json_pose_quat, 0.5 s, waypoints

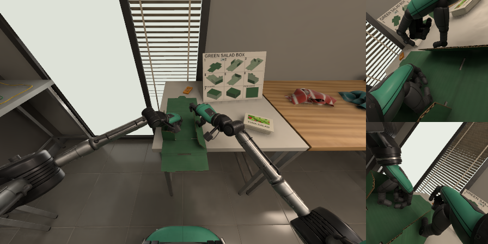R 585 -54 931, 51 39 -77, 62 45 64, 31, tips 14 16 107, 16 79 109, 6 43 74, -10 40 66, -21 39 59. L 564 33 857, 12 -8 -99, -82 55 -14, 1, tips 17 -35 104, 18 -59 108, 6 -44 74, -10 -40 66, -21 -39 60. Base. Head 0 39. Camera 120 -1 1341, 72 0 -69, 0 -100 0
{"right": {"position": [0.585, -0.054, 0.931], "rotation": [0.151, 0.424, 0.839, 0.306], "gripper": 0.031, "thumb": [0.014, 0.016, 0.107], "index": [0.016, 0.079, 0.109], "middle": [0.006, 0.043, 0.074], "ring": [-0.010, 0.040, 0.066], "little": [-0.021, 0.039, 0.059]}, "left": {"position": [0.564, 0.033, 0.857], "rotation": [0.034, -0.471, 0.879, -0.063], "gripper": 0.001, "thumb": [0.017, -0.035, 0.104], "index": [0.018, -0.059, 0.108], "middle": [0.006, -0.044, 0.074], "ring": [-0.010, -0.040, 0.066], "little": [-0.021, -0.039, 0.060]}, "base": [0.000, 0.000, 0.000], "head": [-0.002, 0.680]}

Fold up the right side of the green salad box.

{"right": {"position": [0.592, -0.041, 0.919], "rotation": [0.176, 0.507, 0.797, 0.278], "thumb": [0.018, 0.015, 0.108], "index": [0.015, 0.079, 0.109]}, "left": {"position": [0.563, 0.034, 0.841], "rotation": [0.033, -0.473, 0.878, -0.063], "gripper": 0.002, "thumb": [0.019, -0.034, 0.106], "index": [0.018, -0.058, 0.108]}}
